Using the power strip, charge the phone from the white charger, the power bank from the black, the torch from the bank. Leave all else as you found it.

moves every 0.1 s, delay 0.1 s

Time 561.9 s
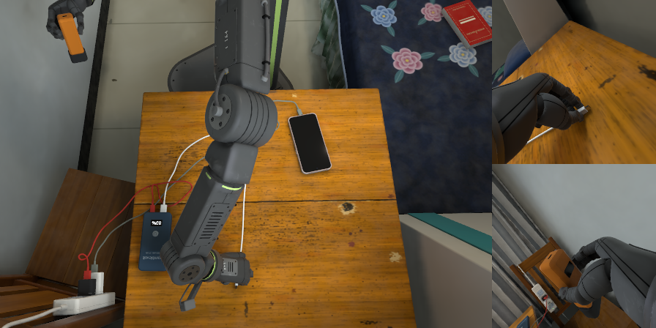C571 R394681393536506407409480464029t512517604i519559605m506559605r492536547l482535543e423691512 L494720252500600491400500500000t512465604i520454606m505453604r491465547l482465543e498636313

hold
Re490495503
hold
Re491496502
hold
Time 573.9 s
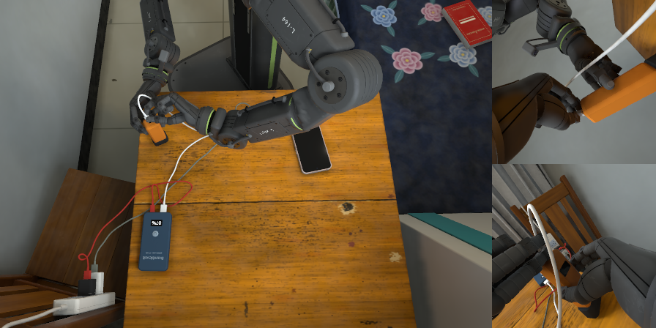C571 R443704341540526412409498458030t513517605i520560606m506559606r492536547l482535543e431699462 L445689339406509468533517407000t506464603i519456605m504451605r491464547l482465543e540629325

Rt499505499r500499502l500499502 Lt509469483i497515493m500517491
Rt499510498i500497499m499495498 L501502500t503489496i499505498m500506498
Rt499512498i500496499m500494498 Lt501500500i500499500m501500500
Rt499511498r500500499l500500499 Lt501501500i500499500m501499500
Rt500513497i499495499m500493498 Lt501501500i500499500m500499500
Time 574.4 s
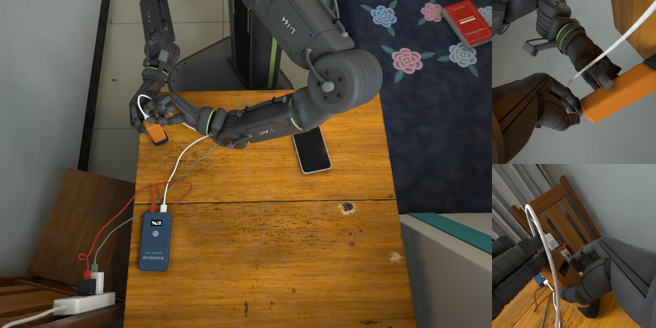C571 R442704341540526412409498458030t513517604i520560605m506559605r492535549l482534545e431699462 L445689339406510468533517407002t505466604i519454605m504449606r491464547l482465543e540629326

Rt500514497r500501498l500501499 L500500500t501502499i500499499m500498499
Lt501502499i500498499m500498499
Rt500512498 Lt501502500
hold
Le498498497
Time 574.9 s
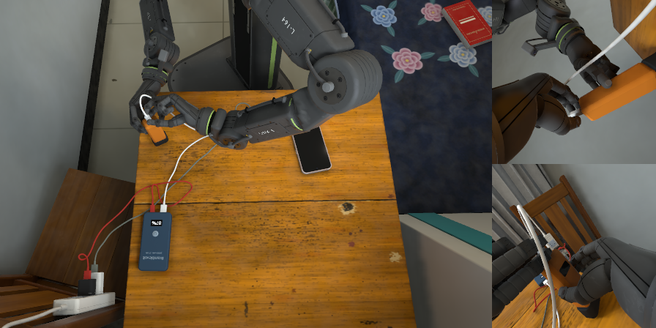C571 R442704341540526412409498458030t513517604i520559605m506559606r492536547l481535543e431699463 L445690339406510468533517407007t506468603i519451605m504447605r491464547l482465543e540629326

hold
L500498501
Rt500511498i500496499m500494498l501500499
Li500501500
hold
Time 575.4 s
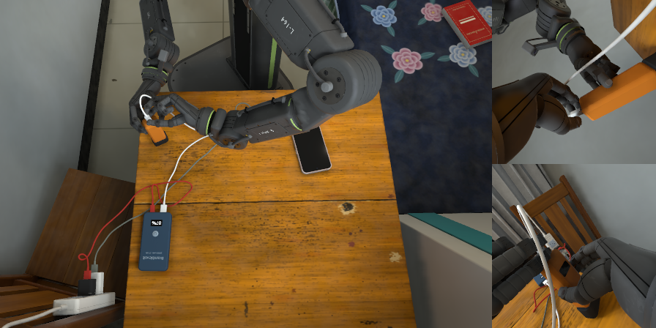C571 R442704341540526412409498458030t513517605i520559605m506559605r492536547l482535543e431699463 L445689339406510468533517407008t507469603i519451605m504446605r491464547l482465543e540628325

hold
Lt502506500i500495500m500497500r500500501l500500501
Lt504506501i501494500m500498500r500502505l500502505
Lt504505501m501500500r500501504l500501504
Rt500512498m499494498 Lt503502501l500501502
